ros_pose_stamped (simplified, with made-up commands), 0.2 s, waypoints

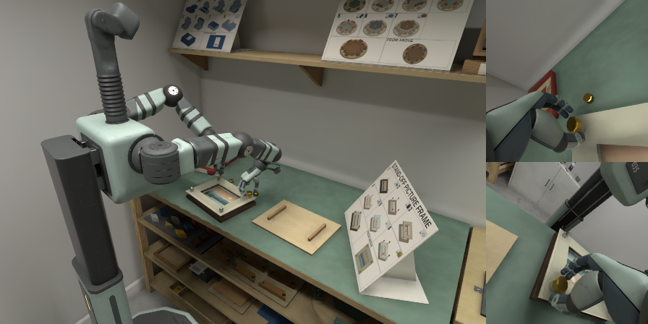R 520 -107 928, 1 1 -100, -91 41 -1, 36, tips 13 15 104, 20 64 106, 6 64 105, -8 34 55. L 529 108 930, 0 0 -100, -83 -56 0, 36, tips 13 -15 104, 20 -64 105, 5 -64 105, -8 -34 55. Base. Camera -277 -909 1617, 62 65 -43, 72 -69 -1
right_pose: {position: {x: 0.5201, y: -0.1070, z: 0.9279}, orientation: {x: -0.542, y: 0.841, z: -0.001, w: 0.007}}
right_gripper: {position: 0.0361}
right_thumb: {thumb_x: 0.0127, thumb_y: 0.0151, thumb_z: 0.1044}
right_index: {index_x: 0.0199, index_y: 0.0635, index_z: 0.1056}
right_middle: {middle_x: 0.0056, middle_y: 0.0641, middle_z: 0.1054}
right_ring: {ring_x: -0.0085, ring_y: 0.0342, ring_z: 0.0549}
left_pose: {position: {x: 0.5290, y: 0.1079, z: 0.9304}, orientation: {x: 0.882, y: -0.471, z: 0.002, w: 0.000}}
left_gripper: {position: 0.0360}
left_thumb: {thumb_x: 0.0127, thumb_y: -0.0152, thumb_z: 0.1041}
left_index: {index_x: 0.0198, index_y: -0.0638, index_z: 0.1051}
left_middle: {middle_x: 0.0052, middle_y: -0.0638, middle_z: 0.1052}
left_ring: {ring_x: -0.0084, ring_y: -0.0337, ring_z: 0.0554}
base: {forward: 0.0000, left: 0.0000, turn_left: 0.000}

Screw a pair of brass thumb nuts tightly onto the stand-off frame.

right_pose: {position: {x: 0.5202, y: -0.1060, z: 0.9293}, orientation: {x: -0.670, y: 0.743, z: 0.000, w: 0.000}}
right_gripper: {position: 0.0362}
right_thumb: {thumb_x: 0.0128, thumb_y: 0.0154, thumb_z: 0.1044}
right_index: {index_x: 0.0199, index_y: 0.0641, index_z: 0.1056}
right_middle: {middle_x: 0.0056, middle_y: 0.0640, middle_z: 0.1054}
right_ring: {ring_x: -0.0085, ring_y: 0.0341, ring_z: 0.0544}
left_pose: {position: {x: 0.5275, y: 0.1067, z: 0.9295}, orientation: {x: 0.948, y: -0.320, z: -0.001, w: -0.004}}
left_gripper: {position: 0.0364}
left_thumb: {thumb_x: 0.0128, thumb_y: -0.0159, thumb_z: 0.1041}
left_index: {index_x: 0.0199, index_y: -0.0643, index_z: 0.1053}
left_middle: {middle_x: 0.0052, middle_y: -0.0644, middle_z: 0.1050}
left_ring: {ring_x: -0.0084, ring_y: -0.0337, ring_z: 0.0553}
